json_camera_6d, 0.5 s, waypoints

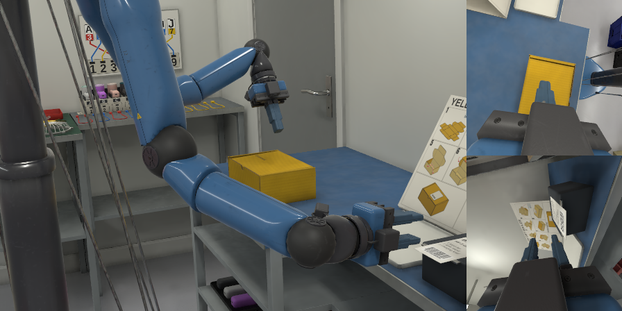R 304 124 1154, 83 -4 56, -8 98 19, 30. L 119 -75 1797, 25 93 -26, -93 15 -34, 0. Base. Camera 534, -6 -97 -23
{"right": {"position": [0.304, 0.124, 1.154], "rotation": [0.552, 0.196, -0.810, -0.075, 0.980, 0.186], "gripper": 0.030}, "left": {"position": [0.119, -0.075, 1.797], "rotation": [0.274, -0.330, -0.904, -0.929, 0.153, -0.337], "gripper": 0.000}, "base": [0.000, 0.000, 0.000]}

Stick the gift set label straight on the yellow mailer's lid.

{"right": {"position": [0.304, 0.121, 1.157], "rotation": [0.552, 0.192, -0.812, -0.075, 0.981, 0.181], "gripper": 0.030}, "left": {"position": [0.118, -0.075, 1.801], "rotation": [0.273, -0.334, -0.902, -0.929, 0.152, -0.338], "gripper": 0.000}, "base": [-0.005, -0.021, -0.001]}
